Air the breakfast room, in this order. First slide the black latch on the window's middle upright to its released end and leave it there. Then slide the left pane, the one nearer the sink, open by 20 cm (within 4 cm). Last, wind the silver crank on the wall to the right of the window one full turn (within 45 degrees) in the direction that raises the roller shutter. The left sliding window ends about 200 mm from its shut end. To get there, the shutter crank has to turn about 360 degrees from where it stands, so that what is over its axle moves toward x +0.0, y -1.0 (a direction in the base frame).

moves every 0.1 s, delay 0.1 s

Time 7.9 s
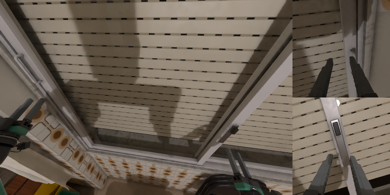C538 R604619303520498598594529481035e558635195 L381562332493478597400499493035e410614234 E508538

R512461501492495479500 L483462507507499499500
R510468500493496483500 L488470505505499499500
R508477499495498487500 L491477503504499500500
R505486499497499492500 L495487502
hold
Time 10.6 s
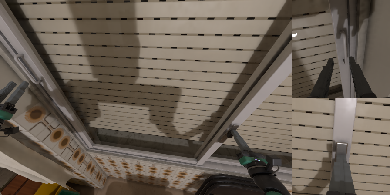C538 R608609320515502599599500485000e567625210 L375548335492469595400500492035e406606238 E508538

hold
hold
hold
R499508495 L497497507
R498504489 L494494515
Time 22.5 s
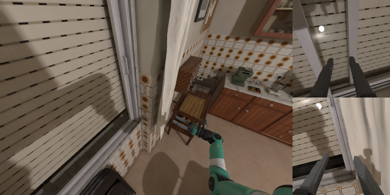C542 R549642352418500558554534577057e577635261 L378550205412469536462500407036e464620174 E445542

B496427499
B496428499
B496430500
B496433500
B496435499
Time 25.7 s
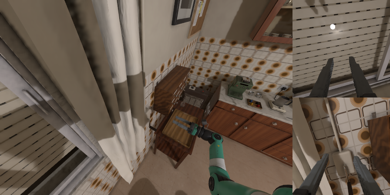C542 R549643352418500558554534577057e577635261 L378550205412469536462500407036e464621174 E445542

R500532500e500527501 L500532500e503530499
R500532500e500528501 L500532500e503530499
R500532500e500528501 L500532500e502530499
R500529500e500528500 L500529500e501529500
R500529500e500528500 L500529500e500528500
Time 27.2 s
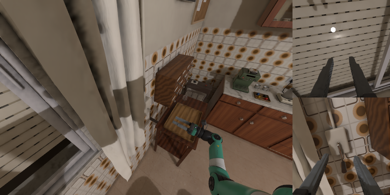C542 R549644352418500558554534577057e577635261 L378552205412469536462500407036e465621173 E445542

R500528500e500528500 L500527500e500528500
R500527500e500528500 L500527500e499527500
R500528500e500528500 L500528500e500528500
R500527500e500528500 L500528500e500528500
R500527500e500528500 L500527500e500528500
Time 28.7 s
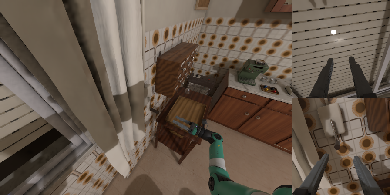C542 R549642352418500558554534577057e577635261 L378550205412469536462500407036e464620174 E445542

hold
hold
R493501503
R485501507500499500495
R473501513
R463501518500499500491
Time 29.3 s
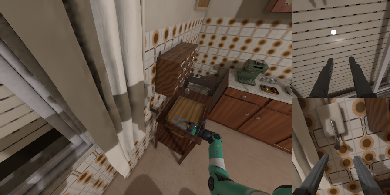C542 R546642353418500557554534577057e577635262 L378550205412469536462500407036e464620174 E445542

R456501521500499499500
R453501523
R455501523500499499500
R458501522500499500500
R462501520500499500500
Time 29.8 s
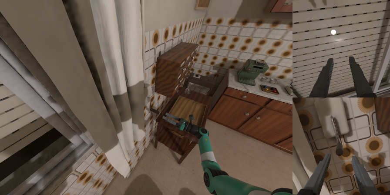C542 R529643362417500556553534578048e572633269 L378550205412469536462500407036e464620174 E445542

R466501520500499500497
R469501519
R471500519
R474500517
R478500515
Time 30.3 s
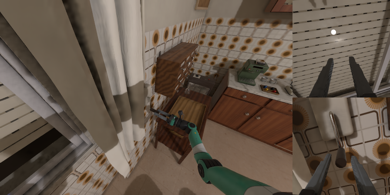C542 R515643370416500555552534579045e568629278 L378550205412469536462500407036e464620174 E445542

R485501510
hold
hold
R500500500500500499460
R500500500500500500460
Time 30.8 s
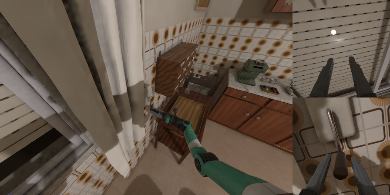C542 R511643373416500555552534579045e567627281 L378550205412469536462500407036e464620174 E445542

R500500500500500500460
hold
R500500500500500500470
hold
R500500499
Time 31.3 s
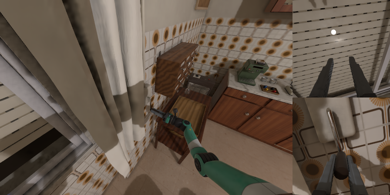C542 R511643373417500555552534579024e567627281 L378550205412469536462500407036e464620174 E445542

R497500495497500502500
R492499488492500505500
R486496479486500509500
R481493471481500513500
R478488466480500514500
R478484466480500514500
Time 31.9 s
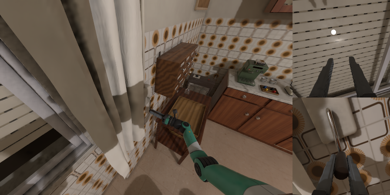C542 R507642368417500555548551572024e565631273 L378550205412469536462500407036e464620173 E445542

R479478467480500514500
R480474470480500514500
R482469472480500514500
R484465476480500514500
R487462480480500514500
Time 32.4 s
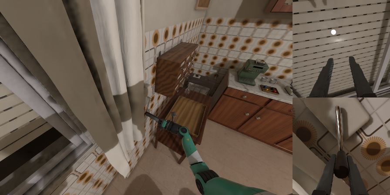C542 R500636357417500555535578552024e564635262 L378550205412469536462500407036e464620174 E445542

R489459484480500514500
R492452488480500513500
R494450492480500513500
R498450497480500513500
R500453501480500514500
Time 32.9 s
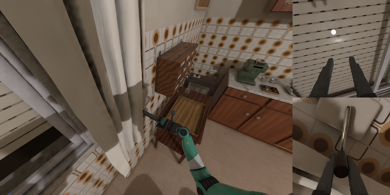C542 R495621350417500555517595526024e564636260 L378550205412469536462500407036e464620174 E445542

R503454505480500513500
R506455509480500513500
R508455514480500513500
R511457517480500513500
R513459521480500513500
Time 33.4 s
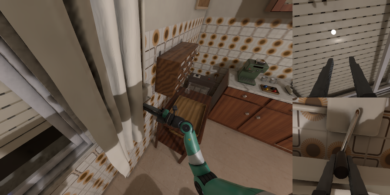C542 R496606351417500555497600496024e562634267 L378550205412469536462499407036e464620174 E445542

R515461524480500513500
R518465527480500513500
R519468530480500513500
R521472533480500513500
R523476535480500513500
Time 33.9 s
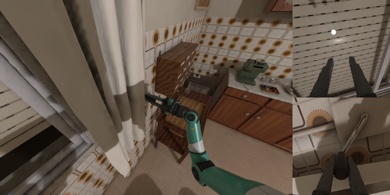C542 R501594359416500555478592467024e563628279 L378550205412469536462499407036e464620174 E445542

R524481537480500513500
R524485538480500513500
R522490535482500511500
R519494530486501509500
R514496522491501505500
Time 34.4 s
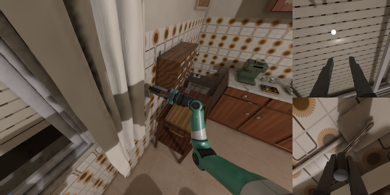C542 R509588370416499555462573443024e566622288 L378550205412469536462499407036e464620174 E445542

hold
hold
hold
hold
R502497504
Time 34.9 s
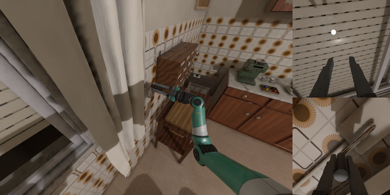C542 R511588373416500555459568438024e566621289 L378550205412469536462499407036e464620174 E445542

R500501501501501499516
hold
R500502500501500499500
hold
R499501499503500497500
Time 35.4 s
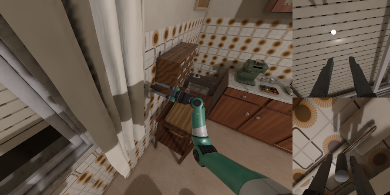C542 R510589373417500555460569439040e566622288 L378550205412469536462500407036e464620174 E445542

R500500500519500487500
R500500500537500475500
R500500500552500466500
R500500501559500461500
R500500500561500460500
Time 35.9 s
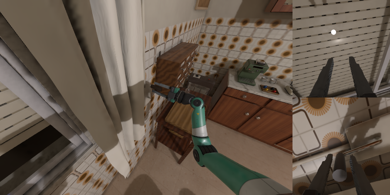C542 R510589373417500555487597480040e566622288 L378550205412469536462500407036e464620174 E445542

R500500500561500459500
R500500500561500459500
R500500500562500459500
R500500500562500459500
R500500500559500462500
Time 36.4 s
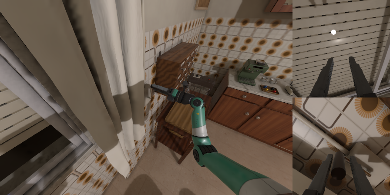C542 R510589373417500555539571559040e566622288 L378550205412469536462500407036e464620174 E445542

R500500500543500472500
hold
hold
R500500500503500498460
hold
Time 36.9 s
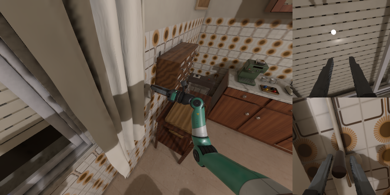C542 R510589373417500555552533579040e566622288 L378550205412469536462500407036e464620174 E445542

hold
hold
R502501503499500500500
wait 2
R505502508495500502500
R510502514491500505500
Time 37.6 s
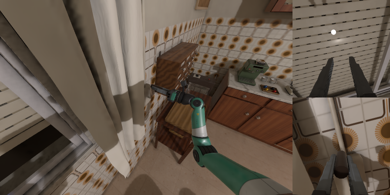C542 R510588372417500555552533579024e566622288 L378550205412469536462500407036e464620174 E445542

R515505523485500509500
R520508530481500512500
R523513534480500513500
R523518535479500514500
R522523533479500514500
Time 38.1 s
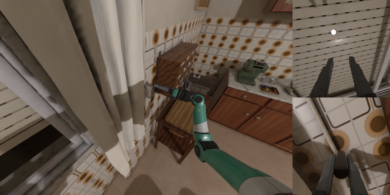C542 R515590380417500555546556569024e569617294 L378550205412469536462500407036e464621174 E445542

R520527530478500514500
R518532526478500514500
R516535523478501514500
R513538520478501514500
R511541516479501514500
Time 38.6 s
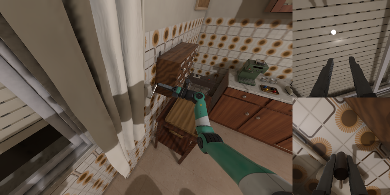C542 R523598391416500555532582548024e573612299 L378550205412469536462500407036e464621173 E445542

R508544512478501514500
R505546508478500514500
R502547503478500514500
R499547499478500514500
R496547494478501514500
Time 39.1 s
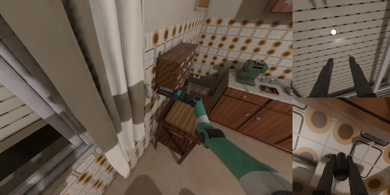C542 R526613396416500555513597520024e574608302 L378550205412469536462500407036e464621173 E445542

R494546490478501514500
R491545486478500514500
R488544482478500514500
R486542478478500514500
R483540475478500514500
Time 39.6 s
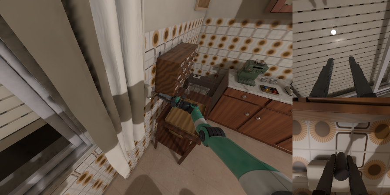C542 R524627394417500555493599490024e573608301 L378550205412469536462500407036e464621173 E445542

R481537471478500514500
R479533468478500514500
R477529465478499514500
R476525463478499515500
R475520461478499515500
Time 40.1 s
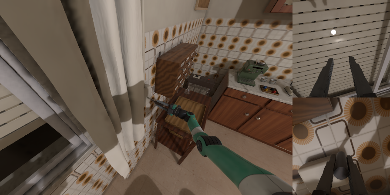C542 R518638385417500556474588461024e569619291 L378550205412469536462500407036e464620173 E445542

R474515460479499515500
R476510463482499513500
R479506468485499510500
R485504477491499507500
hold
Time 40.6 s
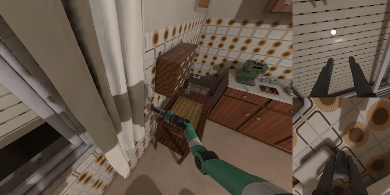C542 R511642374417500556460569440024e566628280 L378550205412469536462500407036e464620173 E445542

hold
hold
hold
R495503492500499500530
hold
hold
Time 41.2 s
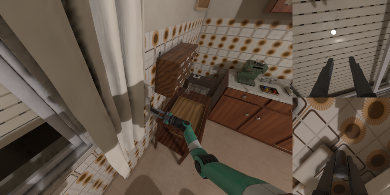C542 R510642373417500555459567438024e566628279 L378550205412469536462500407036e464620173 E445542

hold
R500499500
hold
R504500497
R512500493
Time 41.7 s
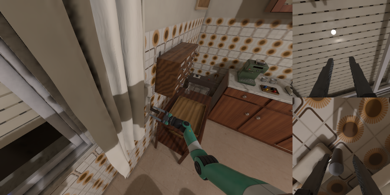C542 R509643371416500555459567438054e566629278 L378550205412469536462500407036e464620174 E445542

R525500487
R540500479
R551501473
R558501469
R554501471
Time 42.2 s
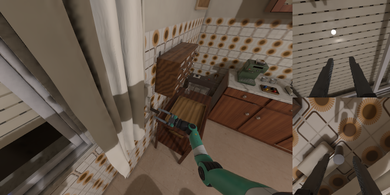C542 R522643364417500555459567438054e572633270 L378550205412469536462500407036e464620174 E445542

R544500476
R529500484
R516500492
hold
hold
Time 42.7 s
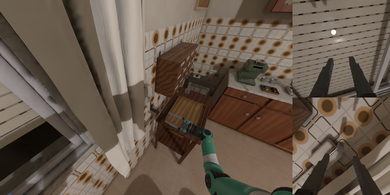C542 R537643357416500555459567438054e575635265 L378550205412469536462500407036e464620174 E445542

hold
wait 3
R499500498
hold
hold
hold
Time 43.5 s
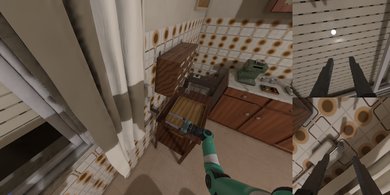C542 R537643356416500555459567438054e575635264 L378550205412469536462500407036e464620174 E445542

hold
hold
hold
hold
hold
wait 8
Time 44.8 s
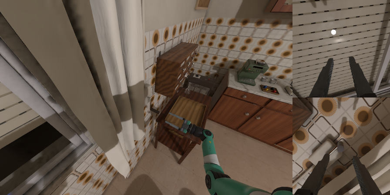C542 R537643356416500555459567438054e575635264 L378550205412469536462500407036e464620174 E445542

done
